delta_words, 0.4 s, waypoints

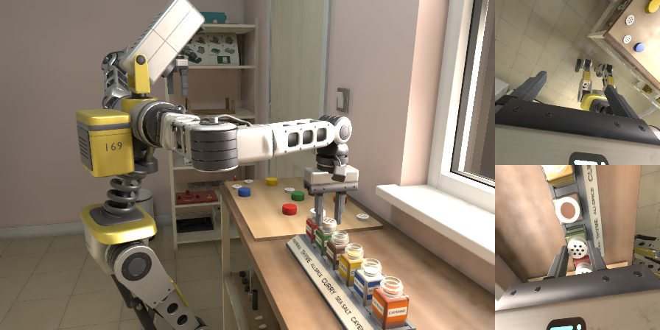R 186 341 810, 0 100 0, -98 0 -21, 35. L -267 92 1455, 0 100 0, 58 0 -82, 110. Base. Camera 452, 0 25 97, 100 0 0

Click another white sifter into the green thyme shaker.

R left 1 down 1 tipaway 0 open 18 L right 1 B500500500
